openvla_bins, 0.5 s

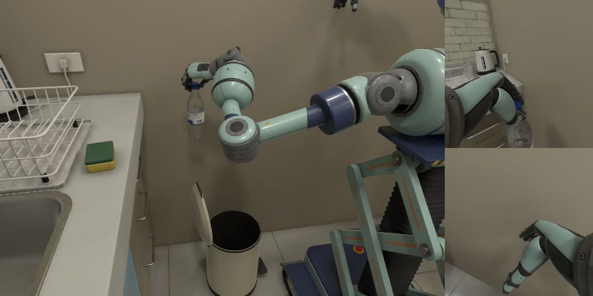R 434 -501 1043, -1 86 51, -17 -50 85, 96, tips 15 -12 123, 21 106 124, 4 106 125, -13 107 122. L -102 -232 1079, -25 42 87, 95 29 13, 14, tips 15 -29 124, 21 -57 124, 3 -59 125, -13 -56 122. Camera 1318, 1 -86 -51

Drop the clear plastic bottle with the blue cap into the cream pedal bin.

128 128 128 128 128 128 255 128 128 128 128 128 128 128 128 128 128 128 128 165 211 153 125 130 125 0 128 128 128 128 128 128 129 129 128 128 128 128
